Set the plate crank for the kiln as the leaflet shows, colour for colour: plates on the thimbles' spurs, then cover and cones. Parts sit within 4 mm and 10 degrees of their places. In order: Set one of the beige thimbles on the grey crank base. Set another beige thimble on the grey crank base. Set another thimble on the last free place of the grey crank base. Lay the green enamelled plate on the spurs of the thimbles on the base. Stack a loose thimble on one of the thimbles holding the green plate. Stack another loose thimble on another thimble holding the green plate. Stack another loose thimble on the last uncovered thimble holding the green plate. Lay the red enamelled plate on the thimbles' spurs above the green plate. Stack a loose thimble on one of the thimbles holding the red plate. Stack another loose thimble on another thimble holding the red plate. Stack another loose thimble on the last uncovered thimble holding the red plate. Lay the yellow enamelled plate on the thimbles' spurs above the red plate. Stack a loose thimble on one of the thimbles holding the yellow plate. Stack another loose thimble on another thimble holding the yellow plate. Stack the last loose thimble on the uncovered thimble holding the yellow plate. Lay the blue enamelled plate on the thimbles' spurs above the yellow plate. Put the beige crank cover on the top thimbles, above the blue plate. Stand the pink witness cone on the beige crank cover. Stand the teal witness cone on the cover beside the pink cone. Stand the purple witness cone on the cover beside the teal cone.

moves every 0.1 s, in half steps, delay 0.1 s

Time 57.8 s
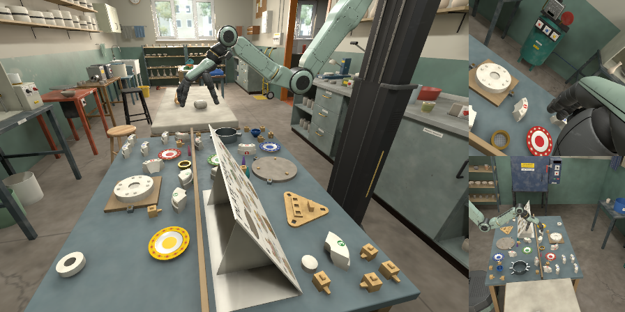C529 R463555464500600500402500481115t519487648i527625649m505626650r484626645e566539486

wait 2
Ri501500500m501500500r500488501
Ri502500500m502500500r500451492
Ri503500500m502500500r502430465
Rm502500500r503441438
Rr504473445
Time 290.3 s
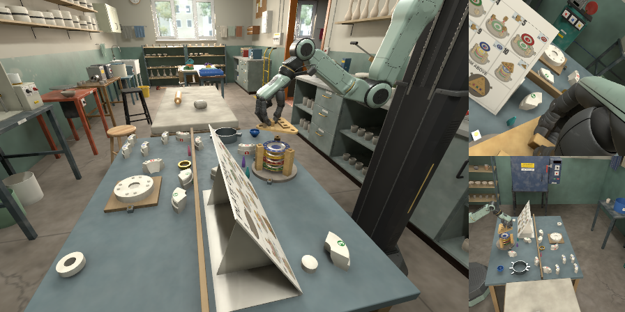C529 R534569445509600502403509479008t520542648i531569650m508569650r487552568e633547461

R500528500e493538500
Re493526500
hold
hold
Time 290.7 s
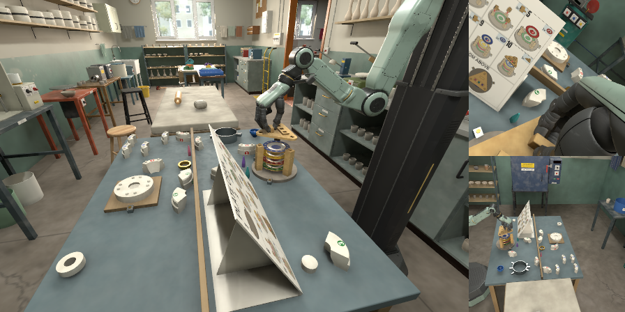C529 R534574445509600502403509479008t520542648i531569650m508569650r487552568e633555460

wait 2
R500500500
hold
Rm499485493
hold
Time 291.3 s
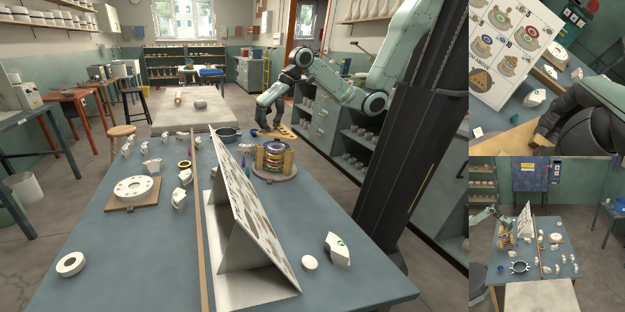C529 R534574445509600502403509479008t520542648i531569650m508569650r487552568e633555460

hold
R500514500500500497500
R500532500498498496500
R499542502497498498500
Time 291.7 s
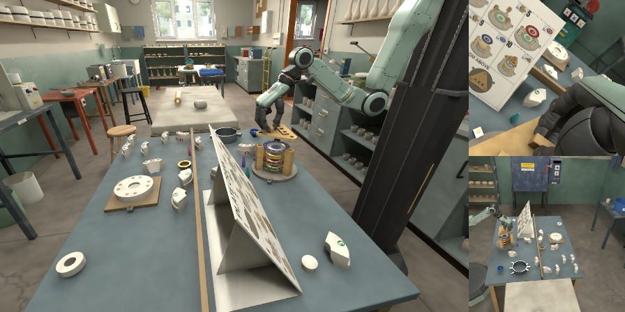C529 R534575445510600502403510479008t520542648i531569650m507569650r487552568e633555461

R499542502
R501530498
R501518498
R500512500
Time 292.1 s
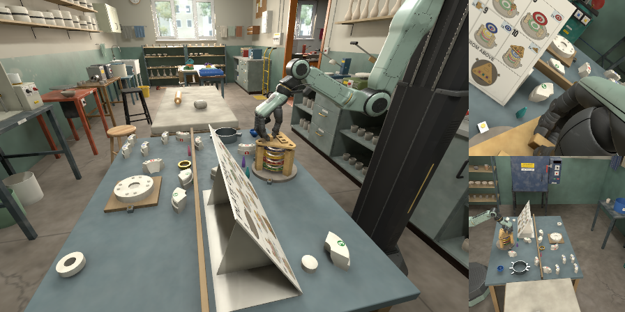C529 R534584445511599501403511478008t520542648i531569650m507569650r487552568e636555461

R500510500
R500506500
hold
hold
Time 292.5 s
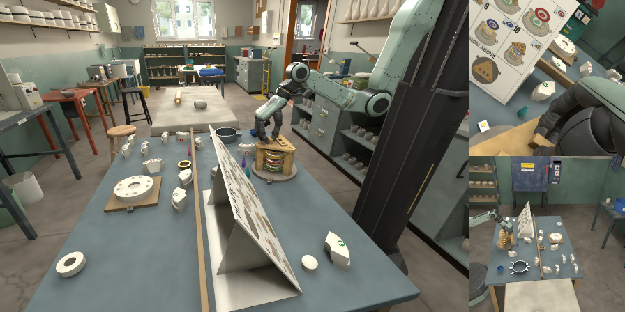C529 R533587445511599501403510478008t520542648i531569650m507569650r487552568e637555461

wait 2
R500500500t501517495i498492498m500492497
Rt500501500i500499500m500499500
Rt500499500i500501500m500501500
hold
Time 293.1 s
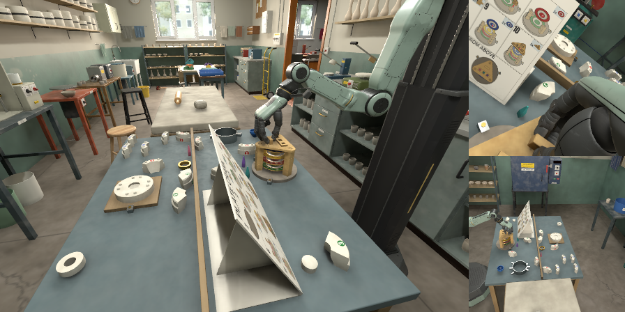C529 R533587445510599501403510478010t520540649i531570650m507570650r487552568e637555461

Rt500500499i500501499m500501499
Ri500502500m500501500
Rt500496500i500506500m500505500r500500501
R502496501t500494500i500508500m500507500r500498505
R500476500t500495500i499508500r500497508
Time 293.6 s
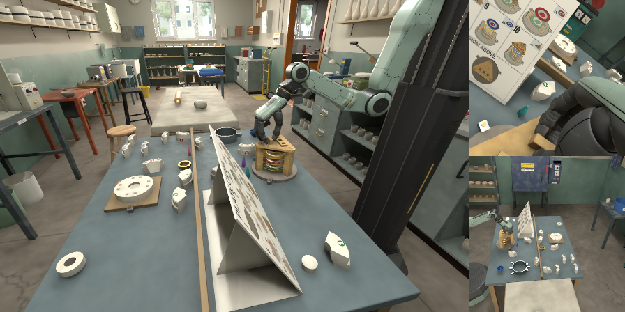C529 R534587445511599501403511478017t519537648i531574650m507574650r487552568e637555461

R500456500t500498500i499503500r500497508
R500446500i500499500m501500500r500499506
R500450500i500498500r500500504
R500470500
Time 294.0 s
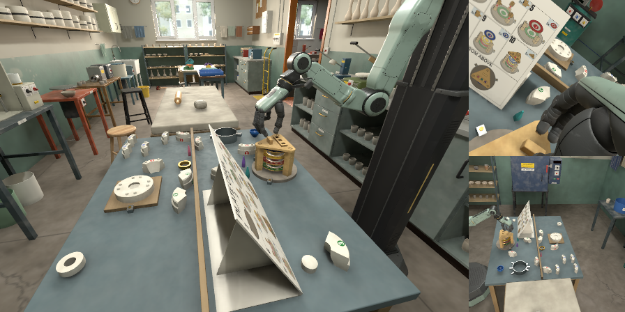C529 R534577445510599501403510478025t519534648i531578650m508578650r487549578e634555461

hold
hold
R498500499
hold
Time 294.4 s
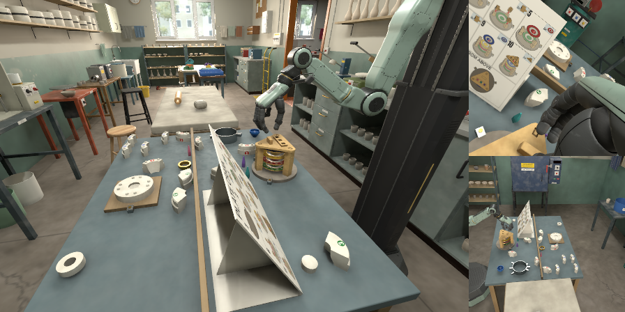C529 R534575445511599501403511478024t519534648i531578650m508577650r487549579e632555461

R498500499
hold
R498500499
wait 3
Rt500499501i500502501
Rt500489502i499514503m499492495
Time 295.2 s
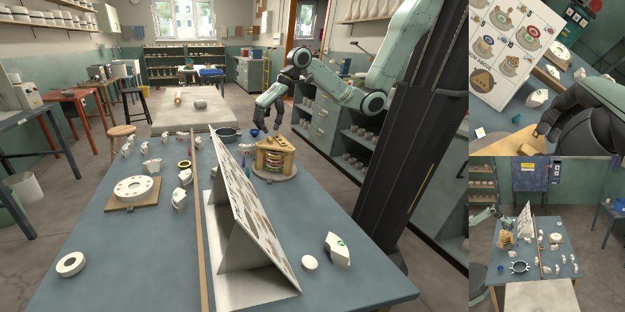C529 R533575444511599501403511478024t519534648i531578650m508577650r487549579e632554461

Rt499473503i495528503m498478473
Rt500461500i492535500m499476454
Rt501468497i493531496m500486451
Rt501479496i494519495m501496472
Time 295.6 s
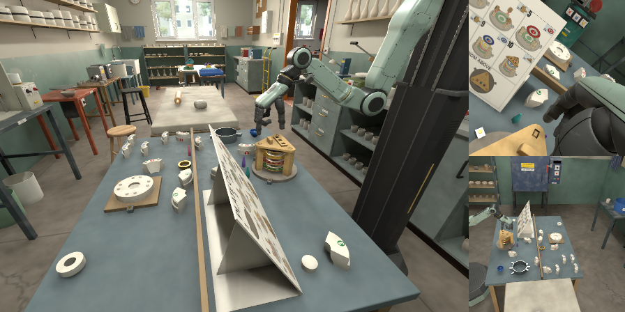C529 R533575444511599501403511478062t519501651i525612653m507553612r487549579e632555461

Ri496509497m501499490
Rm501501495
hold
Rm500501497
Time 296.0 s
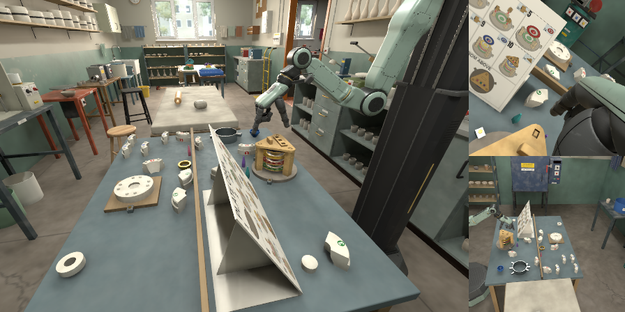C529 R533575444511599501403511478081t520487648i520624649m508552591r487549579e632555461

R498500506500494500500t500507501i500496501
R497500515499486502500t500511501i500492501
R497502528499476502500t500513501i500490501
R494502542500462503500t500511500i500490500
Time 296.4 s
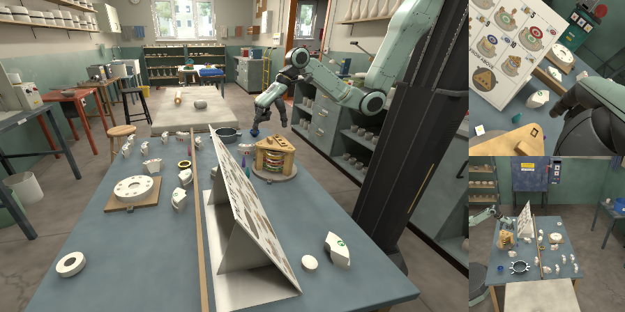C529 R533575447510599501405510471070t520496649i520618650m508553590r487549579e631554461

R491504556499454504500t500510500i500490500
R490506564498452503500t500510499i500490500
R488504571498452503500t500510495i500490497
R489504576499452504500t501511487i500489491
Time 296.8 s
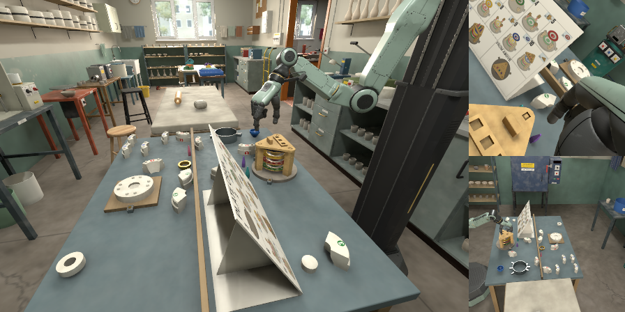C529 R531576460506600503421507440050t520509648i520605650m508553590r487549579e626553466

R489504569500460503500t501511483i501490486
R491504553502472501500t501506486i502491484
R495502534502484501500t501506492i502492490
Rt501507497i502491496
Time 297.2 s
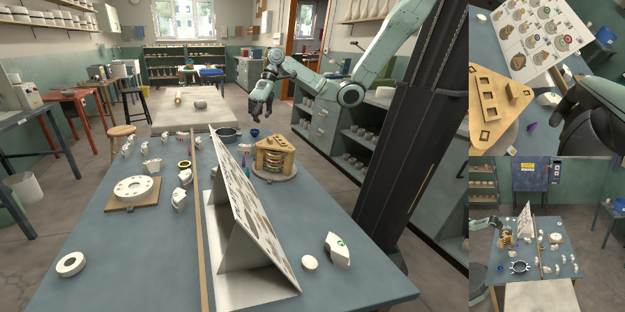C529 R529577473503600504439505421030t521522631i521590633m508553590r487549579e618550473

R500500500501498498500t501504499i501497499
R501500498501500498500i500496499
hold
Rt500501500
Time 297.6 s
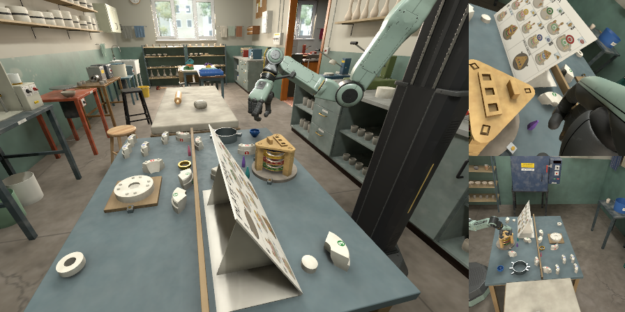C529 R529577474503600505441506420022t522527629i523584630m508553590r487549579e617549474

B503500500
Rt500504499i501496499m500500499r500500499 B511500500
Rt500502499i500499500m500500501r500499501 B520500500
Ri500499500m500500501 B528500500
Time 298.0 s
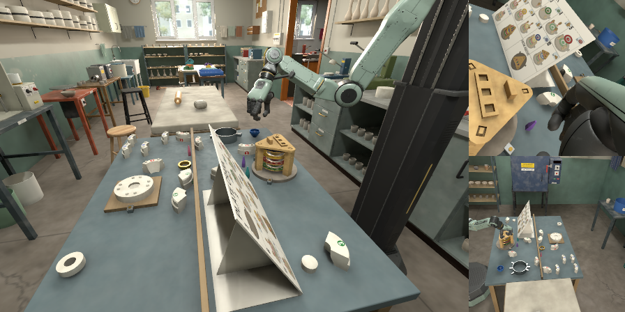C529 R527576474503600504440505420018t522529629i523581630m508552589r487549579e615550473

Rt500501500i500502501r500500501 B536500500
B543500500
B548500500
B553500500
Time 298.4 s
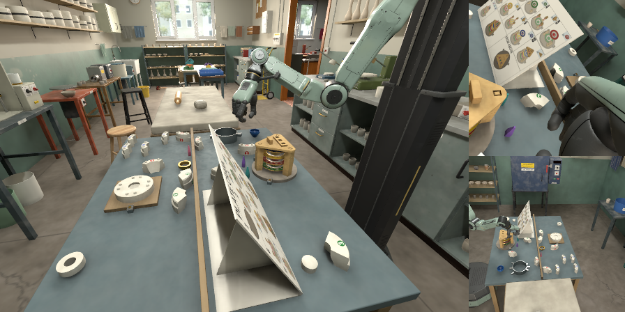C529 R509577470503600505440505420017t523531628i523582630m508552590r487549580e600550470

Rm500500499 B556500500
B559500500
B560500500
B560500500
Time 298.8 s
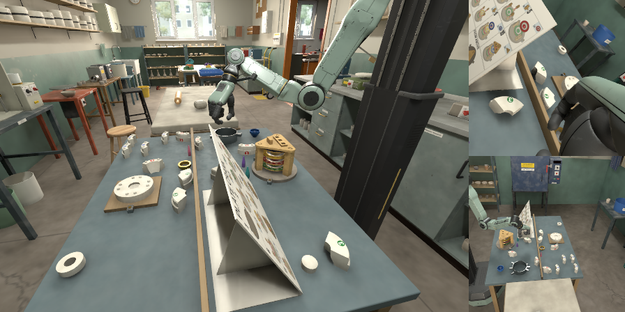C529 R484577464503600505440506420017t523531628i523582631m508552589r487549580e576550465

B558500500
B555500500
B551500500
B546500500
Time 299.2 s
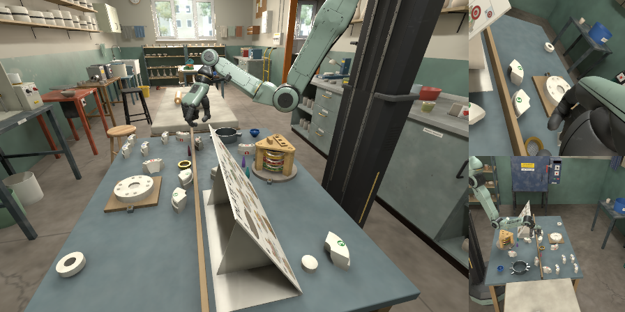C529 R459577458503600505440506420017t523531628i523582631m508552589r487549580e550550459

B539500500
B532500500
B524500500
B516500500
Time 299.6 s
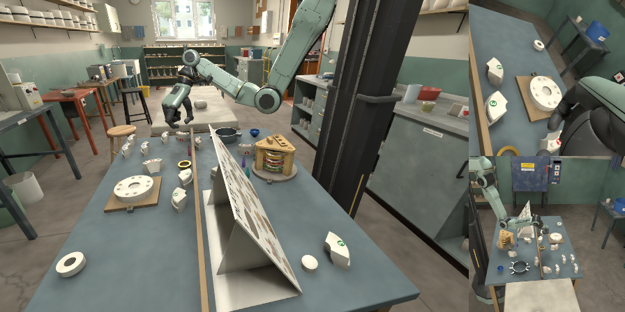C529 R443577455504600505440506420017t523531628i523582631m508552589r487549580e533549455

B507500500
hold
hold
R503510510499490502500
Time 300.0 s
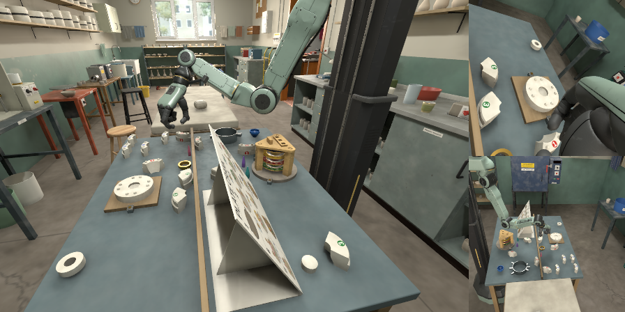C529 R441577454503600505440506420017t523531628i523582631m508552589r487549580e528549454

R500524520499480502500
R498538533499470502500
R498550543497460500500
R499558552497454500500
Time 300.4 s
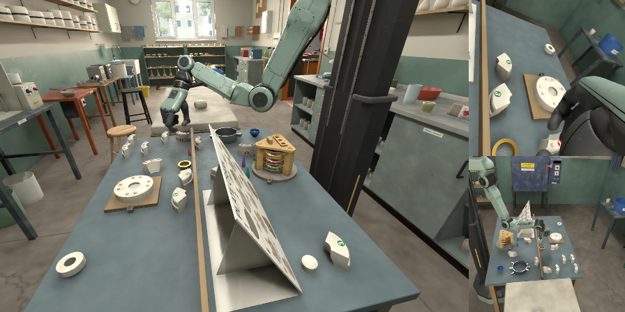C529 R441583460501600504456504410017t523531628i523582631m508552589r487549580e527548456

R501560553497452500500
R502558551497456500500
R502556548497458500500
R502554544498458499500
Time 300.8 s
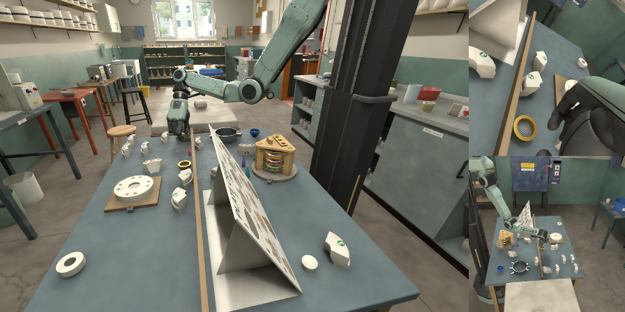C529 R441597471501600501490501401017t523531628i523582631m508552589r487549580e518543464

R503552540500460500500
R503542530499466502500
R503530520499474502500
R503516510502484501500
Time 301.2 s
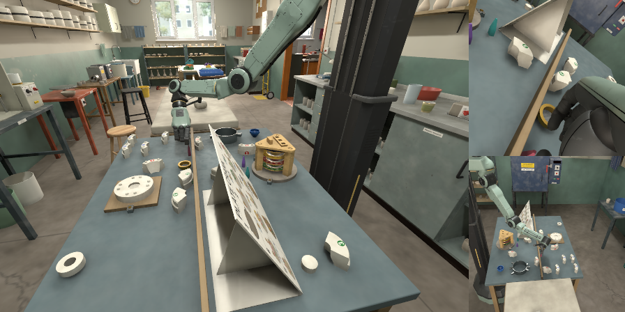C529 R442607479500600499518499402017t523531628i523582631m508552589r487549580e507534471

R502506504
hold
R500498500
hold
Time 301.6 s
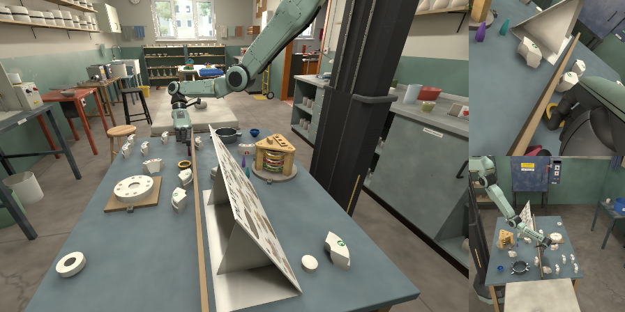C529 R442609480500600500523500403017t523531628i523582631m508552589r487549580e505532472

hold
R498516499t500502500i500498500
R497532498t500505500i500495500
R497540498t500503500i500498500
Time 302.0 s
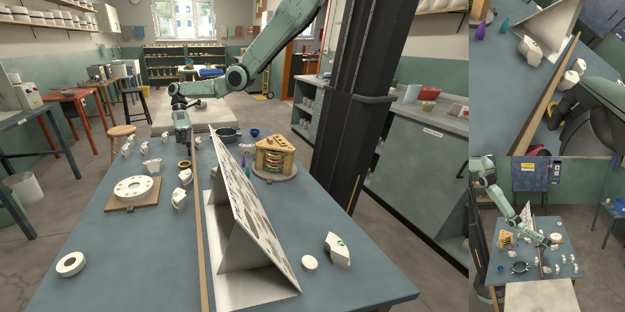C529 R442611480500600500523500403016t523532628i523581631m508552589r487549580e505532472

R498542499t500504499i500496498m500500499r500500499
R498534499t500498500i500499500m500500501r500499500
R500522500t499501500i500498500m500500501r500499500
R500512500t500503499i501496499m500500499r500500499
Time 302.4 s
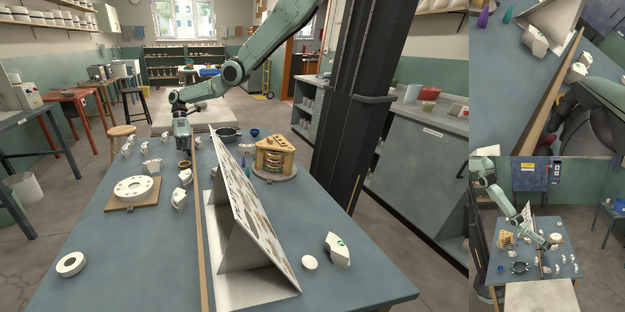C529 R441620479500600500523500403011t523534628i523578630m508552589r487548580e500528474

Rt500500501i500499500m500501500r500501500
Rt501500500i500499500m500501500
Rt500499501i500502501m500500501r500500501
Rt500501500i500499500
Rt499504500i500496500
Rt499505500
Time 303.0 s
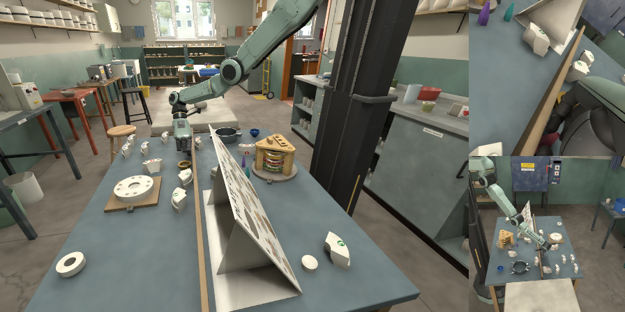C529 R441620479500600500523500403010t523536629i524577630m508553590r487548580e499527474

Rt500504500i501496500
Ri500496500
Ri500496500
Rt500502500i500496500
